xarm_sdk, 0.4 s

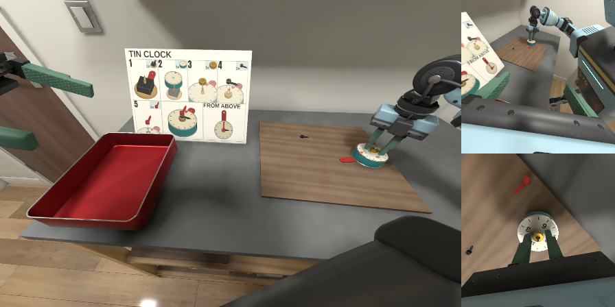R 408 -551 921, 1 -1 -100, -84 -54 0, 29. L 452 135 1142, -17 -90 -41, -98 19 -2, 110. Base. Camera 214 -24 1241, 67 -21 -71, -30 -95 0
right.set_servo_cartesian([407.6, -550.5, 920.6, -180.0, -0.5, -57.6])
right.set_gripper_position(222)
left.set_servo_cartesian([452.3, 134.6, 1141.7, -177.6, -65.9, -103.3])
left.set_gripper_position(850)
base.move(0.0, 0.0, 0.0)

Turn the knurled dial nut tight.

right.set_servo_cartesian([408.1, -550.6, 920.8, -180.3, -0.3, -2.2])
left.set_servo_cartesian([452.3, 134.6, 1141.6, -177.6, -65.9, -103.3])
base.move(0.0, 0.1, 0.0)
